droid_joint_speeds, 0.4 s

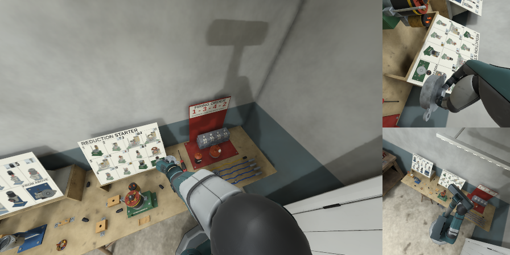R joints -97 30 124 -30 -59, 13 568 312, 45 55 -70, -77 64 0, 9, tips 15 30 124, 15 63 125, 7 45 63. Torso joints 834. Base. Head 62 50. Camera -24 242 961, 30 57 -77, 88 -47 0

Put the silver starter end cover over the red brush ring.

[0.00, -0.01, 0.00, 0.01, 0.00, 1.00, 0.000, 0.000, 0.000, 0.000, 0.000, 0.000, 0.000, 0.000, 0.000, 0.000, 0.000, 0.000, 0.551, 0.00, 0.00]
